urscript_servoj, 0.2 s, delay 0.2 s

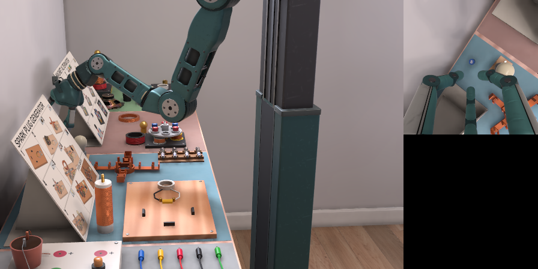R joints 36 15 102 26 -65 144, 514 -253 924, 30 -14 -94, -95 2 -30, 32, tips 0 -25 153, 22 12 153, -21 12 152. Torso joints 720. Base. Camera 443 1490 1470, -20 -93 -31, -98 21 1
servoj([0.6316, 0.2564, 1.7849, 0.4527, -1.1274, 2.5092])
rq_move(199)
set_thumb([0.000, -0.025, 0.153])
set_index([0.022, 0.012, 0.153])
set_middle([-0.021, 0.012, 0.152])
set_torso([0.720])
set_base([0.000, 0.000, 0.0000])

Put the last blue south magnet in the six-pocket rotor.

servoj([0.6323, 0.4772, 1.2618, 0.5099, -1.0806, 2.3516])
set_index([0.022, 0.012, 0.152])
set_base([0.000, 0.000, 0.0002])
